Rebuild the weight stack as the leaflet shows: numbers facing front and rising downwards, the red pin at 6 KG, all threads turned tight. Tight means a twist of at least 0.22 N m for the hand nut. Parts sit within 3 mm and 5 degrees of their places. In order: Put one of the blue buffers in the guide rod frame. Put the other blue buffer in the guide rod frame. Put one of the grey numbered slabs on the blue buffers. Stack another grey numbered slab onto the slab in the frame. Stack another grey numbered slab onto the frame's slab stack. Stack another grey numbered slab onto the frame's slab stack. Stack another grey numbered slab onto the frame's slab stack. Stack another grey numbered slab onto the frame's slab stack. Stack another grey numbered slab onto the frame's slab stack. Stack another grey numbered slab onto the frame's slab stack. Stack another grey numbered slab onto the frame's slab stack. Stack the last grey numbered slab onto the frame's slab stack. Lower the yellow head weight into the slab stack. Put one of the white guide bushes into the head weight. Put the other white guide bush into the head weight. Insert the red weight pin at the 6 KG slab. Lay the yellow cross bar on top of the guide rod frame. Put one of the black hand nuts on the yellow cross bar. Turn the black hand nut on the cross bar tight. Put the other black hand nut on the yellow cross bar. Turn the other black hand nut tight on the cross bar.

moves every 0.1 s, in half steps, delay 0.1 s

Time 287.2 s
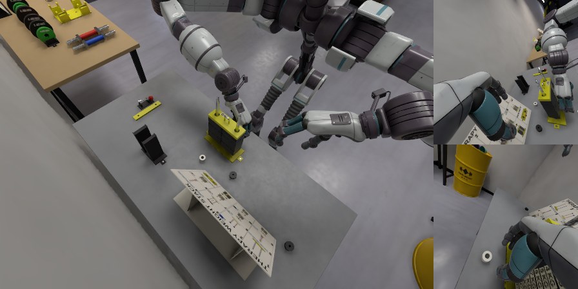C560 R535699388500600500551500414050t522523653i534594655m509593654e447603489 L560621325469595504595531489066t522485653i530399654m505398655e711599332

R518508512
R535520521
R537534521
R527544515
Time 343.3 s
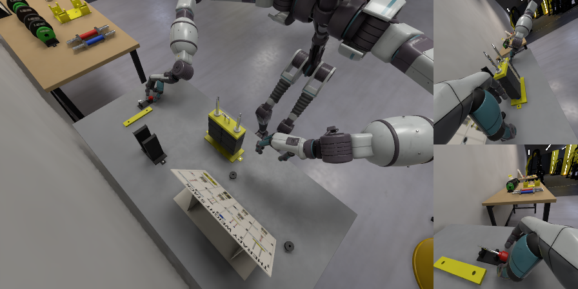C560 R413713450456577454428500570027t522525653i522591655m508554593e471621556 L561675343484598507590517459066t522485653i530399654m505398655e700601334

hold
hold
Rt500502500i500498500
Rt500505500i500495500
Rt500505500i500495500
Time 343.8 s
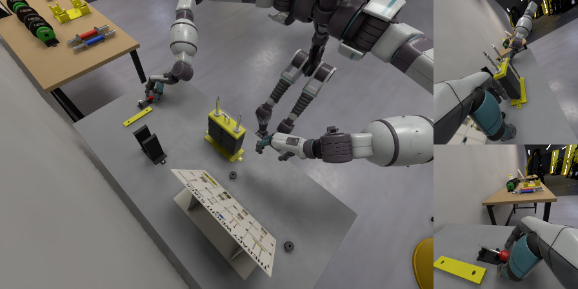C560 R413714449456577454428500569026t522526653i522590655m508554593e471622556 L561676343484598507590517459066t522485653i530399654m505398655e700601334

Rt500505500i500495500
Rt500504500i501495500
Rt500504500i501495500
Rt499504500i500495500
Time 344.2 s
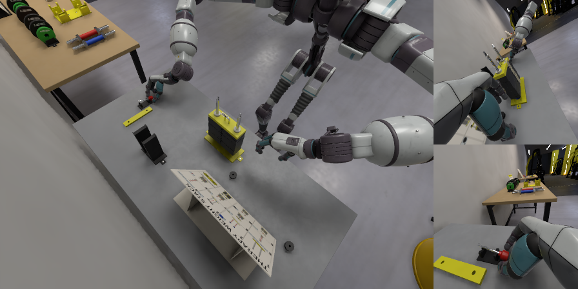C560 R413714449456577454428500569017t522532653i523584655m508554593e471622556 L561676343484598507590517459066t522485653i530399654m505398655e700601334

Rt499504500i500495500
Rt500504500i500495500
Rt500505500i500495500
Rt500501500i500499500
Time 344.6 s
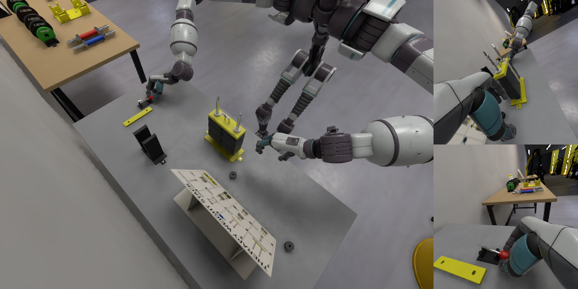C560 R413714449456577454428500569010t521536653i523579655m508554593e471622556 L561676343484598507590517459066t522485653i530399654m505398655e700601334

Rt501507498i501493498m500500499
Rt501513496i502486496m501500496
R499500498t502518494i503483494
Rm500500496
